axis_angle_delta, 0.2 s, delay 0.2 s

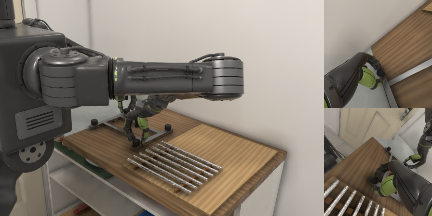R 383 -79 39, 0 -1 -100, -6 100 -1, 33, tips 15 23 124, 24 71 125, 6 71 125, -10 40 66, -21 39 59. L 552 151 38, -1 -1 -100, -100 0 1, 34, tips 15 -23 124, 24 -71 126, 6 -71 125, -10 -40 66, -21 -39 60. Base. Camera -285 -731 524, 72 59 -37, 65 -76 4

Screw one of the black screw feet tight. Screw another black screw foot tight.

right position: -0.1 0.0 -0.3; rotation: 0.01 0.01 1.00 40.0; thumb: 0.0 0.0 0.0; index: 0.0 0.1 0.0; middle: 0.0 0.0 0.0; little: 0.0 0.0 0.0
left position: 0.2 -0.1 -0.3; rotation: 0.01 0.01 1.00 46.9; gripper: 3.3; thumb: 0.0 0.0 0.0; index: 0.0 -0.1 -0.1; middle: 0.0 0.0 0.0; ring: 0.0 0.0 0.0; little: 0.1 0.0 -0.1
base: 0.0 0.0 0.0
